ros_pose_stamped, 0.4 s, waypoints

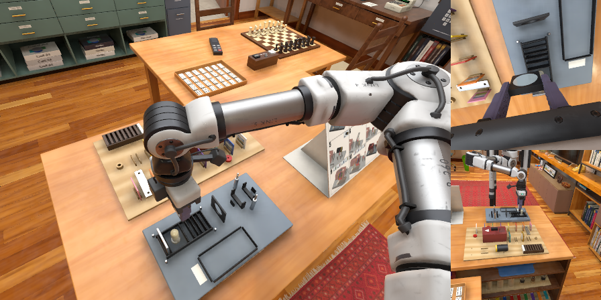R 613 87 127, 1 0 -100, -99 -15 -1, 51. Base. Camera 374 137 578, 56 -36 -75, -45 -89 9
pose: {position: {x: 0.6131, y: 0.0865, z: 0.1270}, orientation: {x: -0.758, y: 0.652, z: -0.005, w: 0.005}}
gripper: {position: 0.0510}
base: {forward: 0.0000, left: 0.0000, turn_left: 0.000}

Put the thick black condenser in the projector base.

pose: {position: {x: 0.5844, y: 0.0817, z: 0.0994}, orientation: {x: -0.758, y: 0.652, z: -0.002, w: 0.003}}
gripper: {position: 0.0412}
